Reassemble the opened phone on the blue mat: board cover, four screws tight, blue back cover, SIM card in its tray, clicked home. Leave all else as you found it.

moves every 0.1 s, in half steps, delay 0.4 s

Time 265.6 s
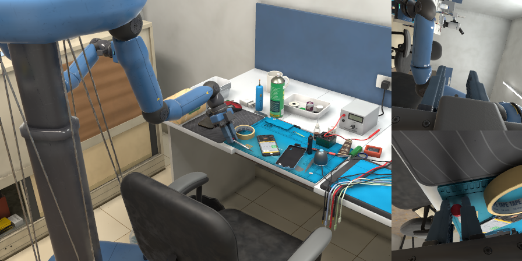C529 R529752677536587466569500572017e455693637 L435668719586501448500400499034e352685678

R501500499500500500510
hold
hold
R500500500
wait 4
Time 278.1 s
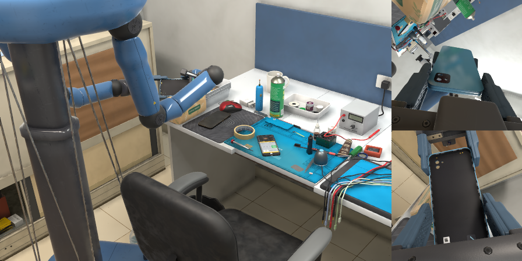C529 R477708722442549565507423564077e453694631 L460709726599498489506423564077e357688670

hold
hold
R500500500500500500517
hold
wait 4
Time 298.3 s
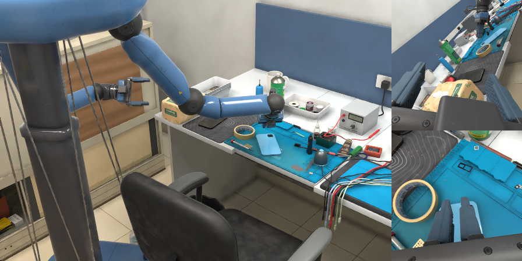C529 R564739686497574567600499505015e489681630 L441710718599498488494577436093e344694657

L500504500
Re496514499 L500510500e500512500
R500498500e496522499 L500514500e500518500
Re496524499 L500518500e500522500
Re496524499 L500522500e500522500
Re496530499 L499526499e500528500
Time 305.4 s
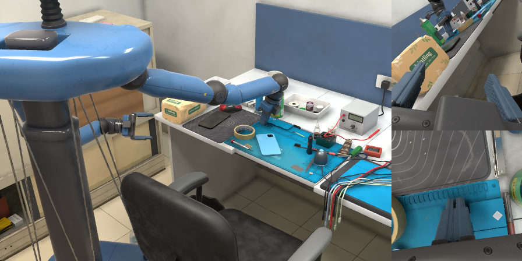C529 R564753716476594525571499571002e511687661 L441752718599498488494577436093e344737657

hold
hold
hold
hold
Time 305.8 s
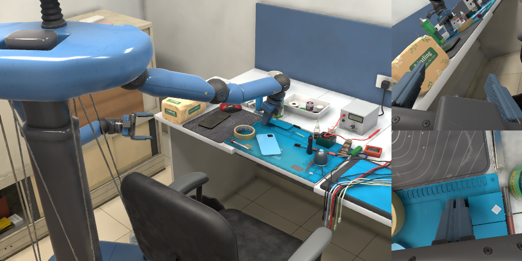C529 R566753714476594525570499571002e512686660 L441752718599498488494577436093e344737657

R497494503
R494486503500498500540
R497478500500488494540
R500478494500472489540
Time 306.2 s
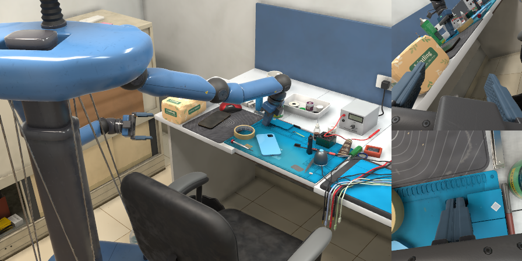C529 R566753714476594525571499571002e512685660 L441752718599498488494577436093e344737657

R504484490502444482540
R507492487503420475540
R510496487500410472537
R510498485497406475500
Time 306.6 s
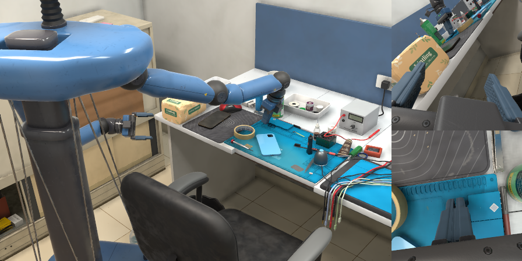C529 R566749714478595522563496578002e510688660 L441752718599498488494577436093e344737657

R510498485496406479500
R510498485493406482500
R510496485492404483500
R511496486490410487500
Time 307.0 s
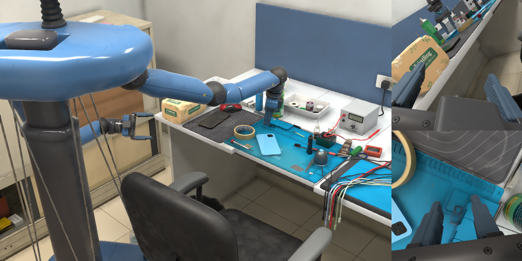C529 R568748711486598511501489599051e509689662 L441752718599498488494577436093e344737657

R507498490493446493500
R503498497497482497500
hold
R500498500500500500500
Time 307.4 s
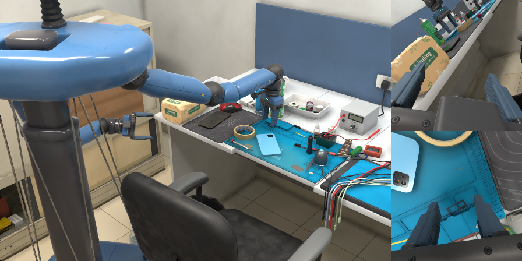C529 R570748708495600498435498576051e507690664 L441752718599498488494577436093e344737657

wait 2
R500512500499486501488
R503522500499474501500
R503522500500480500500
R501518501
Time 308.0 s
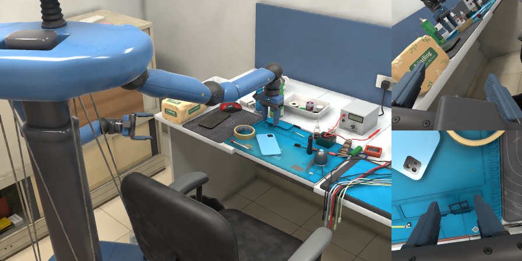C529 R571748707497600496429500571051e507690664 L441752718599498488494577436093e344737657

R500512500
hold
hold
hold
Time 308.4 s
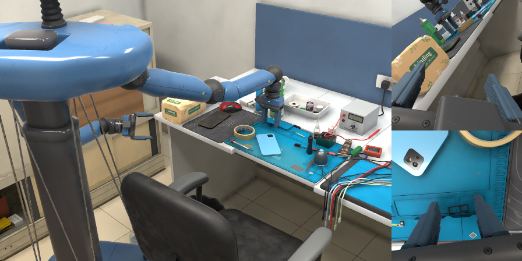C529 R571752707497600495420500561046e507688665 L441752718599498488494577436093e344737657

R500502500
R500504500
R500504500
R500504500
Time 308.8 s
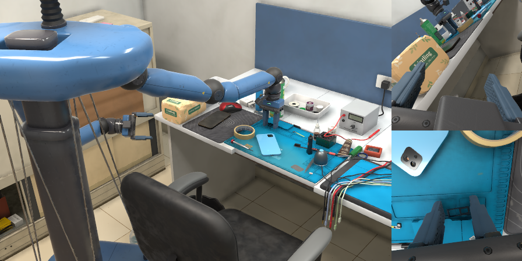C529 R571753707497600496421500561039e507688665 L441752718599498488494577436093e344737657

hold
hold
hold
hold
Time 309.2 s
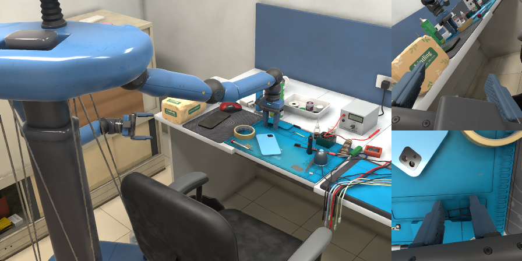C529 R571754708497600496421500561039e508688665 L441752718599498488494577436093e344737657

hold
R500500500500500500494
hold
hold
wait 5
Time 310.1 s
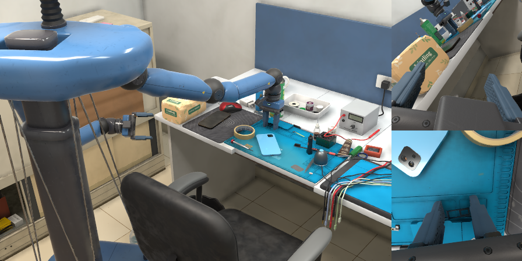C529 R571754708497600496421500561034e508688665 L441752718599498488494577436093e344737657

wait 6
R499496499
R499492499
R496494496
R493498490
R495500483500506500500
R502498479500510500500
R502498476497510500500
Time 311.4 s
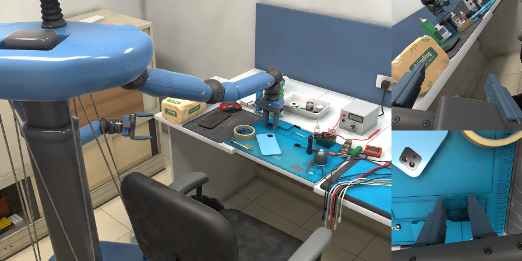C529 R571753707497600496421500561034e507689665 L441752718599498488494577436093e344737657

R503498475497512500500
R503500475499512499500
R503500477500510500500
R500500486500506500500
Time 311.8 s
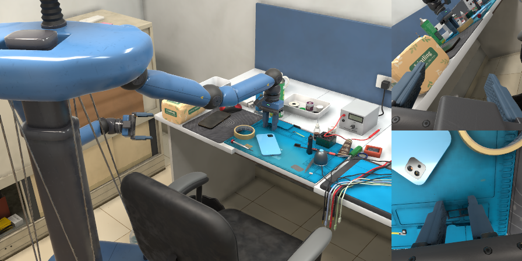C529 R571753704497600496423500564034e506694662 L441752718599498488494577436093e344737657

hold
hold
hold
R501500501
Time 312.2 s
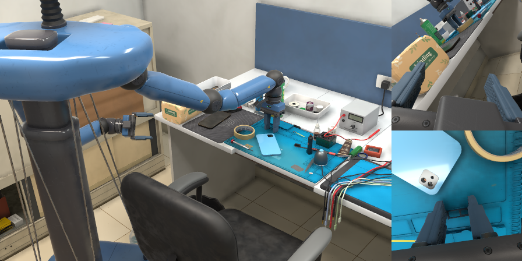C529 R571753699497600495429501570034e505697659 L441752718599498488494577436093e344737657

R501502501
R500504500
R500504500
hold
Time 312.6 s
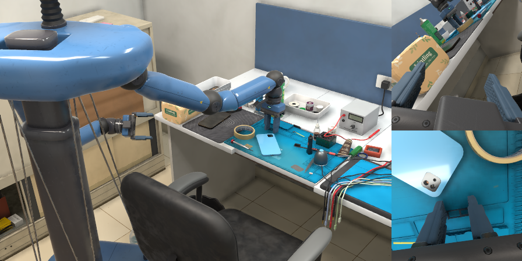C529 R571753698497600495429501571034e505697659 L441752718599498488494577436093e344737657

hold
hold
R500502500500500500505
hold
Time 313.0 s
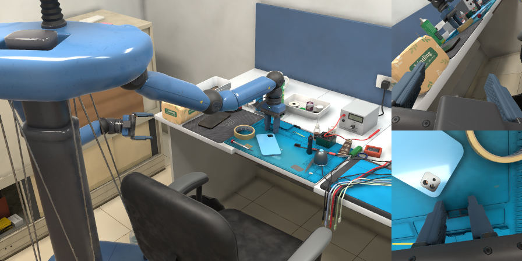C529 R571754698497600495429501571034e505697660 L441752718599498488494577436093e344737657

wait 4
R500498500500500500506
R500490500
R499478499
R497468497
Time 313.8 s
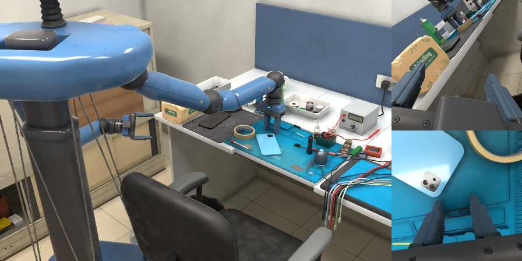C529 R571754698497600495429501571039e505697659 L441752718599498488494577436093e344737657

R496472496
R497486497
hold
hold
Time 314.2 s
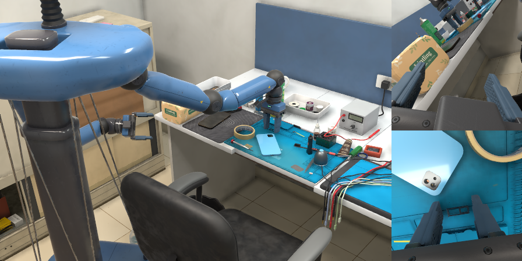C529 R571751698497600495429501570045e505697659 L441752718599498488494577436093e344737657

R506496452501498499484
R512492404503496497500
R512492384504496499500
R512490384504496499500
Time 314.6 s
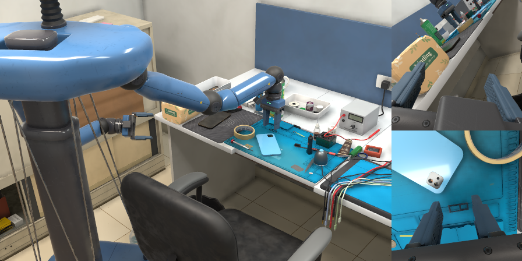C529 R571748698497600495429501571045e505697659 L441752718599498488494577436093e344737657

R514492386504496499500
R517494388503494497500
R522496391501494499500
R528500391501496499500
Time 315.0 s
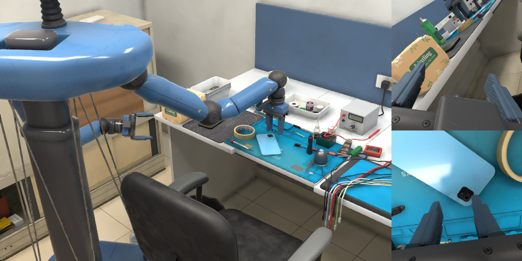C529 R573746678498600498427500569034e503707646 L441752718599498488494577436093e344737657

R536502394501496499500
R542506397500496500500
R548508397499496501500
R549510399497496500500
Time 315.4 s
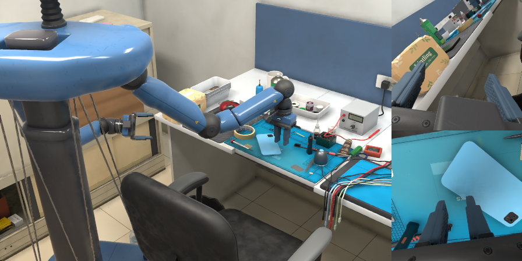C529 R578745654500600500425500566029e504711634 L441752718599498488494577436093e344737657

R553508400499496499500
R550508406500496500500
R530504442
R510502482
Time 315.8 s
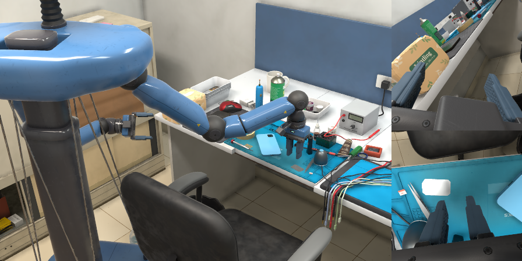C529 R587747631499600501423499563029e511705623 L441752718599498488494577436093e344737657

hold
L499500501
hold
hold
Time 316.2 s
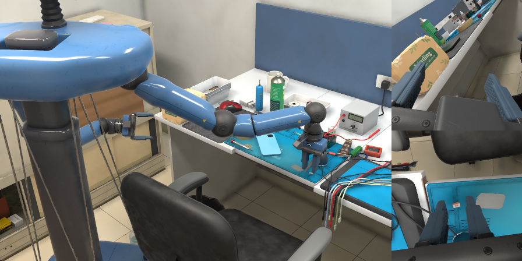C529 R596749615499600501421499561029e517697617 L441752718599498488494577436093e344737657

R503510503501498499486
R503518506
R501520504
R501516501
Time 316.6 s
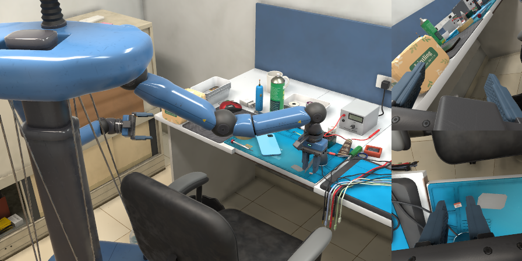C529 R596749615500600500421499562029e516697617 L441752718599498488494577436093e344737657

R500508500
R500502500499500499500
hold
hold
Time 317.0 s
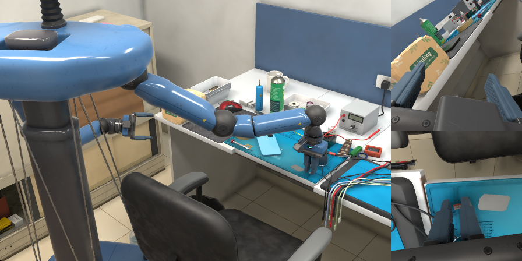C529 R596752616500600501421499561015e516697617 L441752718599498488494577436093e344737657

R500502500
R499506499
R499506499
R500506500
